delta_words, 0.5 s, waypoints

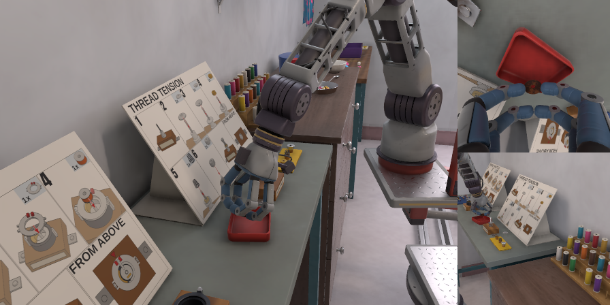R -13 438 660, -43 87 -24, 49 0 -87, 21, tips 18 -19 131, 18 18 132, -18 8 127, -18 -8 127. Base. Camera 484, -3 41 91, 100 7 0

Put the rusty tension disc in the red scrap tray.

R right 2 down 20 tipaway 0 close 15t500506497i498490495m500501500r500499500 B500500500
